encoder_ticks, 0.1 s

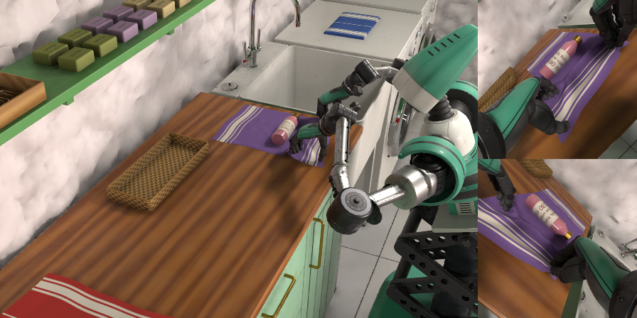R joints 107 44 -63 128 -114 93 -116, 498 -56 21, 3 5 -100, 97 24 4, 0, tips 15 37 125, 22 50 125, 2 47 126, -12 47 122, -28 49 110. L joints 108 67 -63 137 75 -83 55, 481 142 17, 5 -5 -100, -97 25 -6, 66, tips 15 -8 124, 21 -89 126, 4 -89 125, -13 -90 122, -28 -91 108. Torso joints 83. Base. Camera -60 1729 1070, 37 -75 -54, -89 -45 0
3263,2551,1331,3505,753,3107,731,0,15,37,125,22,50,125,2,47,126,-12,47,122,-28,49,110,3276,2810,1335,3604,2899,1108,2676,66,15,-8,124,21,-89,126,4,-89,125,-13,-90,122,-28,-91,108,83,0,0,2048

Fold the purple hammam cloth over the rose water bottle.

3264,2551,1331,3504,753,3108,730,0,19,69,110,19,33,119,5,38,121,-12,47,122,-28,48,110,3272,2821,1336,3616,2898,1113,2679,73,14,-1,125,21,-90,125,4,-89,125,-13,-90,122,-28,-92,108,83,0,0,2048
